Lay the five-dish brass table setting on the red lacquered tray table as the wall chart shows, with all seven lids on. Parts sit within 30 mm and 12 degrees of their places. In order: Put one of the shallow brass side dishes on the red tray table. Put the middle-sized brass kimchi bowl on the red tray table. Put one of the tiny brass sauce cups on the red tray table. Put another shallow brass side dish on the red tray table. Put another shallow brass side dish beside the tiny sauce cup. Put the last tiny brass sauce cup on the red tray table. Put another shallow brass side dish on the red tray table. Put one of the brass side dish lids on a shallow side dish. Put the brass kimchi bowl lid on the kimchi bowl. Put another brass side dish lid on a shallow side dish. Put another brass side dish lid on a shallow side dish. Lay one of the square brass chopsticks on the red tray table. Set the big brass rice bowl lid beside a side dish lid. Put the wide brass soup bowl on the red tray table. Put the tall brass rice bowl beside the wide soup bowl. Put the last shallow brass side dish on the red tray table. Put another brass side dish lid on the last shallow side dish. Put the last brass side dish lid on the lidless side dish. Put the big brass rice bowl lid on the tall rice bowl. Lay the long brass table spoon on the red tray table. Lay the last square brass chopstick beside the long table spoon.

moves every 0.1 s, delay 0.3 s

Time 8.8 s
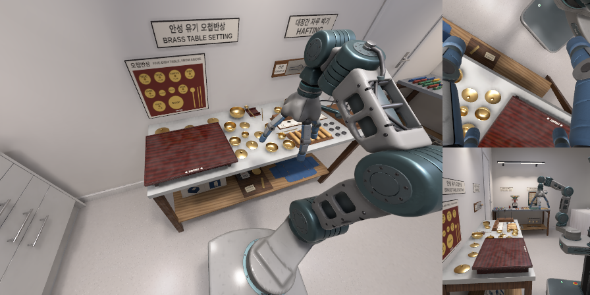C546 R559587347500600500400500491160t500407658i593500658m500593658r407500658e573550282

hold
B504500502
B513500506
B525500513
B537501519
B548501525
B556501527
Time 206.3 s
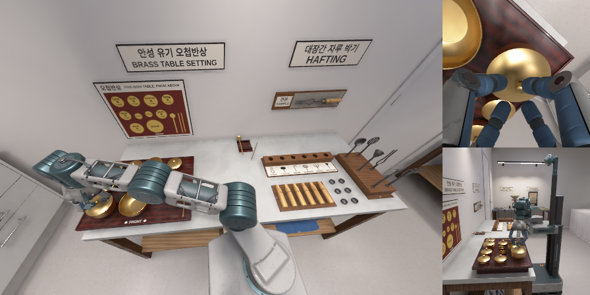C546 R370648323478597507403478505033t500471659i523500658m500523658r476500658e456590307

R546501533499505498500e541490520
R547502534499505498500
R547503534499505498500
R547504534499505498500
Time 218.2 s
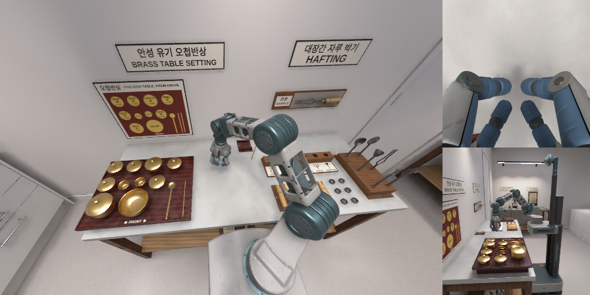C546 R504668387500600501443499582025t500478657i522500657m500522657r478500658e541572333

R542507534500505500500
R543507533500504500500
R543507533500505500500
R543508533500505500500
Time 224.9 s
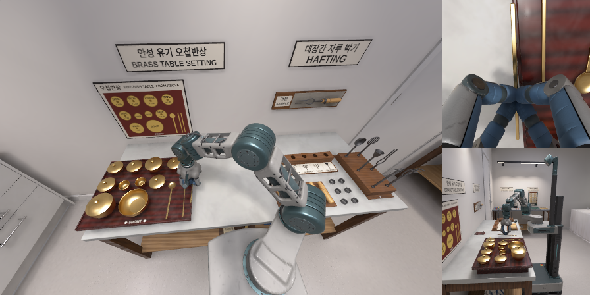C546 R458668347498600503427497569002t500489652i510500651m500510652r490500652e517572318

R488514490
R496511497i478500485
R500506500t500506496i487500491m500485490r515500490
Rt500493502i504500501m500503500r497500500
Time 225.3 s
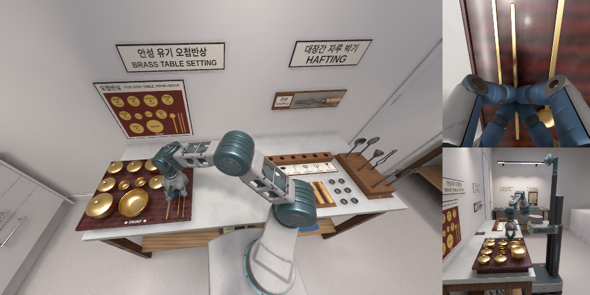C546 R446673337500600501424500565002t500489652i510500651m500510652r490500652e507577317

R501499500t500484505i517500506m500516505r483500505
R501498500t500483505i518500506m500518505r481500505
hold
Rt500492502
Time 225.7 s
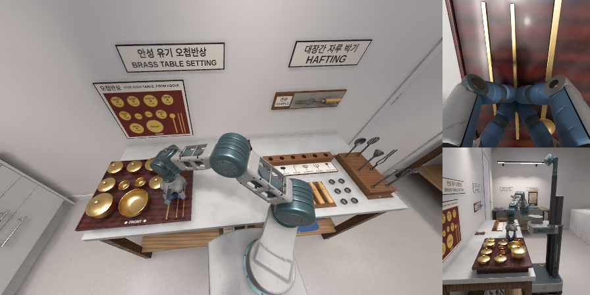C546 R446675337500600500424500565007t500486653i511500652m500512652r489500652e507577317

R500500500i505500501
Rt500496501i504500501
hold
Rt500498501i503500501
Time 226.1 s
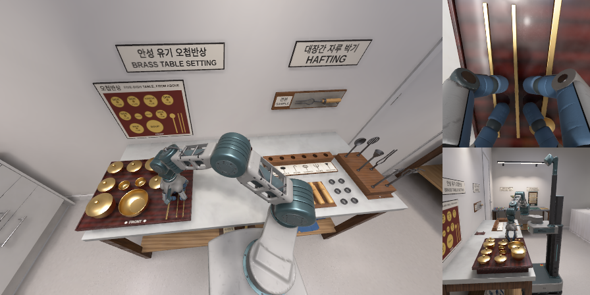C546 R446674337500600500424500565037t500472657i526500657m500527657r472500657e507577317

R502497501t500499500i501500500m500499500r501500500
R505489501t500504499i493500498m500493498r507500498
R512480502t500509497i487500495m500488496r512500496
R523472504t500510496i485500494m500487494r513500494
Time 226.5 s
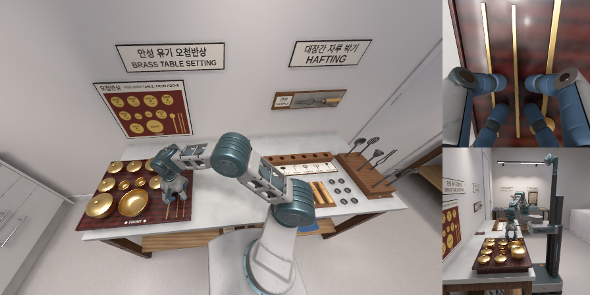C546 R446674337500600500424500565040t500469658i529500658m500528657r472500657e508577317

R532469506t500504498i492500497m500493497r507500497
R537470506t500492501i508500501m500509501r491500501
R540473507t500481503i524500505m500524505r476500505
R541474507t500479503i527500505m500527505r473500505
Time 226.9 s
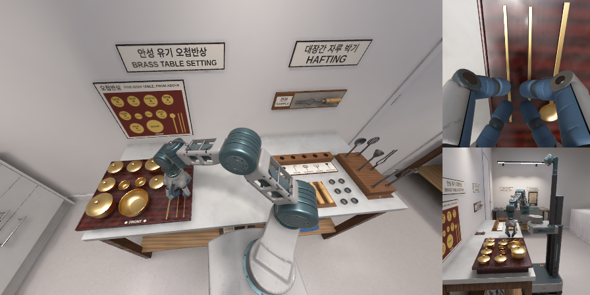C546 R454664338499600501424499565019t500478654i516500653m500516653r484500653e517569315

R542476507i520500503
R542478507m500510501r490500501e534488489
R538483507499500499500e530492490
R531490505
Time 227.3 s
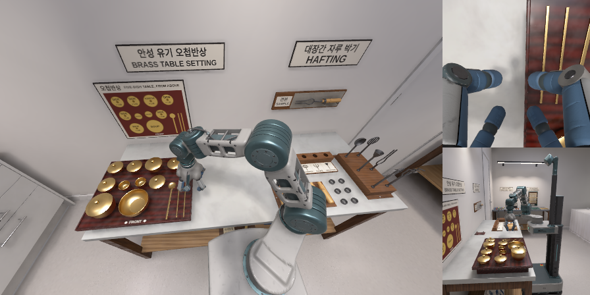C546 R471653341499600501424499565064t500458657i540500658m500541658r459500658e532561311

R520497503
hold
R502500501
hold
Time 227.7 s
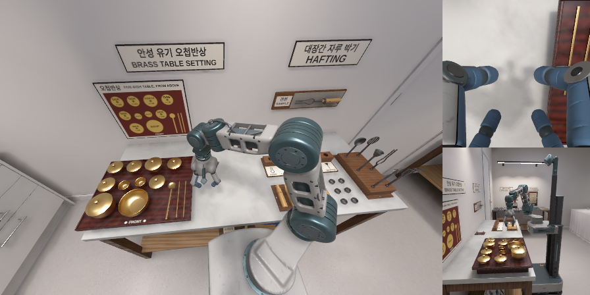C546 R485648343500600500424500565070t500456658i544500658m500544658r456500658e543558308

R500500500
hold
hold
hold
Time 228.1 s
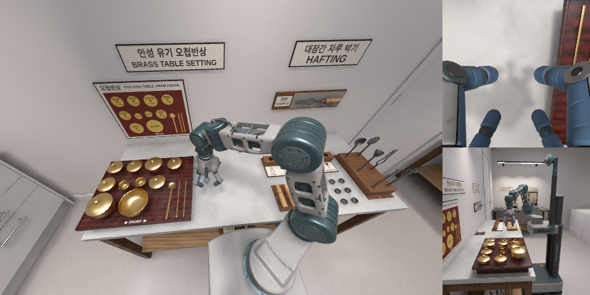C546 R485648344500600500424500565070t500456658i544500658m500544658r456500658e543558308

hold
hold
hold
hold
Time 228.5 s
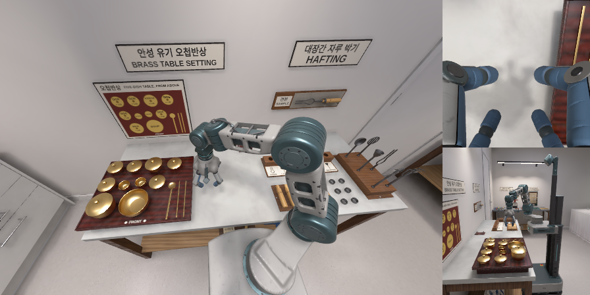C546 R485648343500600500424500565070t500456658i544500658m500544658r456500658e543558308

hold
hold
hold
hold
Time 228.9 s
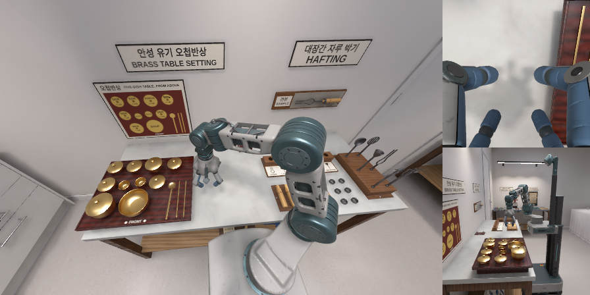C546 R485648343500600500424500565070t500456658i544500658m500544658r456500658e543558308

done
